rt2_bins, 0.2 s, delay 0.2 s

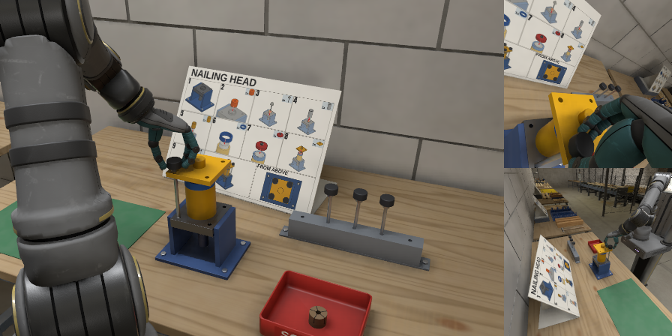R 458 148 220, 1 0 -100, 60 -80 1, 26, tips 9 20 104, 20 58 106, 5 59 106. Base. Camera -177 -264 605, 82 33 -47, 38 -92 0

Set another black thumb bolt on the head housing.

0 128 128 136 128 128 128 139 128 129 128 128 128 128 128 128 128 128 128 128
